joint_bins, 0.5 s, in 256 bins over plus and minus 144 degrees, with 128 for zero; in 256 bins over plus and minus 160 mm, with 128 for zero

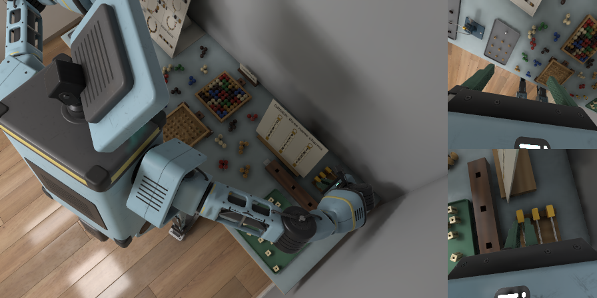R joints 54 79 -71 57 136 -70 -115, 354 -608 38, 16 53 -83, 96 -29 0, 11. L joints 107 47 -79 122 98 -100 75, 382 193 292, 0 0 -100, 0 -100 0, 110. Torso joints 486. Base. Camera -74 -503 1310, 26 20 -94, 53 -85 -3

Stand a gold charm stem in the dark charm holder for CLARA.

130 138 128 150 98 125 141 0 128 128 128 128 128 128 128 255 128 128 128 128
